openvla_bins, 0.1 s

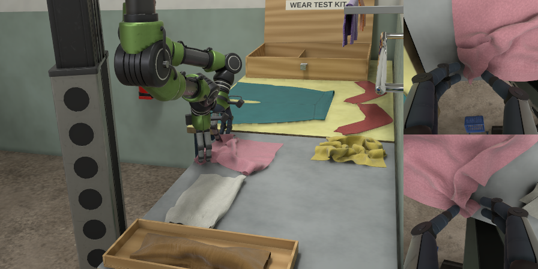R 4 61 1542, 6 94 33, 16 32 -93, 36, tips 0 -29 145, 12 24 146, -12 26 146. L 67 -4 1713, 6 93 35, -48 34 -81, 36, tips 0 27 146, 12 -27 147, -12 -24 147. Base. Camera 1405, -5 -94 -34

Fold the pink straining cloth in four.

128 128 127 128 128 128 91 128 128 128 128 127 128 128 128 128 128 127 129 128 128 128 90 128 128 128 128 129 128 128 128 128 128 128 128
